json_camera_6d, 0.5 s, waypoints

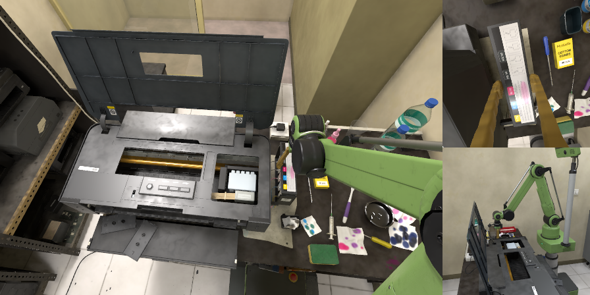R 264 71 888, 4 51 86, 99 7 -9, 57. Camera 958, -4 -51 -86
{"arm": {"position": [0.264, 0.071, 0.888], "rotation": [0.104, -0.857, 0.505, 0.994, 0.070, -0.087], "gripper": 0.057}}

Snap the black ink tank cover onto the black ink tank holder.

{"arm": {"position": [0.265, 0.072, 0.890], "rotation": [0.106, -0.856, 0.506, 0.994, 0.071, -0.088], "gripper": 0.047}}
